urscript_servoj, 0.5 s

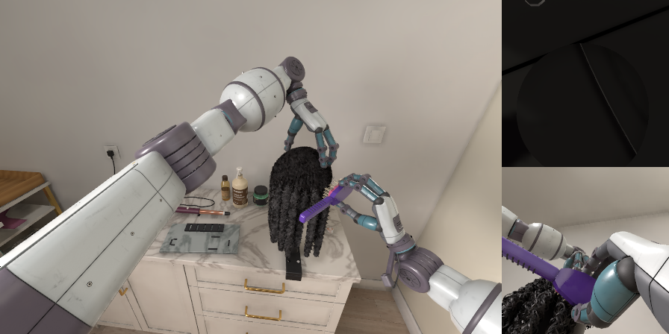R joints 38 58 -43 105 48 43 15, 681 -209 387, 70 71 2, 0 -3 100, 53, tips 21 20 153, 30 93 154, 6 94 154. L joints 102 1 -61 39 104 -107 -83, 782 -105 462, 1 1 -100, 64 77 2, 119, tips 19 15 151, 30 -126 154, 5 -130 155. Torso joints 544. Base. Head 6 29. Camera 149 10 750, 88 9 -48, 10 -100 0
servoj([0.6550, 1.0132, -0.7453, 1.8382, 0.8369, 0.7546, 0.2672]) # right
rq_move(141) # right
set_thumb([0.021, 0.020, 0.153]) # right
set_index([0.030, 0.093, 0.154]) # right
set_middle([0.006, 0.094, 0.154]) # right
servoj([1.7751, 0.0091, -1.0622, 0.6872, 1.8147, -1.8588, -1.4545]) # left
rq_move(0) # left
set_thumb([0.019, 0.015, 0.151]) # left
set_index([0.030, -0.126, 0.154]) # left
set_middle([0.005, -0.130, 0.155]) # left
set_torso([0.544])
set_base([0.000, 0.000, 0.0000])
set_head([0.0983, 0.4976])

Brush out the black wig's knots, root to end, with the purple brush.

servoj([0.6570, 1.0107, -0.7458, 1.8337, 0.8360, 0.7570, 0.2698]) # right
rq_move(173) # right
set_thumb([0.025, 0.068, 0.138]) # right
set_index([0.030, 0.061, 0.145]) # right
set_middle([0.007, 0.076, 0.149]) # right
servoj([1.7764, -0.0015, -1.0634, 0.6653, 1.8124, -1.8595, -1.4731]) # left
rq_move(25) # left
set_thumb([0.015, 0.008, 0.152]) # left
set_index([0.028, -0.113, 0.158]) # left
set_middle([0.005, -0.130, 0.154]) # left
set_base([0.000, 0.000, 0.0002])
